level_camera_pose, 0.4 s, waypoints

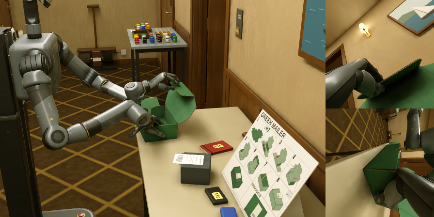R -17 776 1669, 69 71 15, -22 1 98, 4, tips 15 38 122, 25 58 123, 6 59 123, -14 59 121. L 59 590 1837, 90 41 11, -40 91 -9, 0, tips 16 -38 124, 24 -52 125, 6 -53 123, -13 -53 123. Base. Camera 1605, -1 36 93, 100 2 0
R496694667569571515478501598004t500500500i500500500m500500500r500500500 L515647709590541511460591491000t500500500i500500500m500500500r500500500 B500500500

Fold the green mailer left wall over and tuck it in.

R497697667570569516478501597000t505526487i499486494m500494497r500496499 L506640706584553509448585488000t500502500i500499500m500499500r500499500 B500500499
